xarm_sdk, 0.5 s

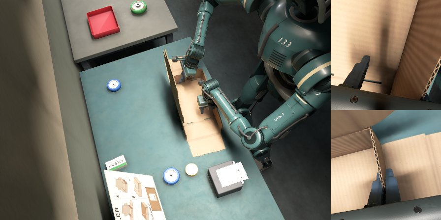R 423 -229 34, 40 -4 -92, -8 -100 0, 3. L 352 -19 14, 2 -1 -100, -100 9 -2, 55. Base. Camera 636 627 1290, -6 -49 -87, -95 28 -10
right.set_servo_cartesian([423.3, -228.9, 34.0, 179.8, -23.7, -4.6])
right.set_gripper_position(23)
left.set_servo_cartesian([351.6, -19.4, 14.3, -178.8, -0.3, -94.9])
left.set_gripper_position(428)
base.move(0.0, 0.0, 0.0)

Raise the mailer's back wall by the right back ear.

right.set_servo_cartesian([426.1, -226.9, 5.4, 179.8, -23.0, -3.9])
right.set_gripper_position(31)
left.set_servo_cartesian([351.0, -16.8, 2.3, -180.6, 0.0, -95.0])
base.move(0.2, 0.0, 0.0)
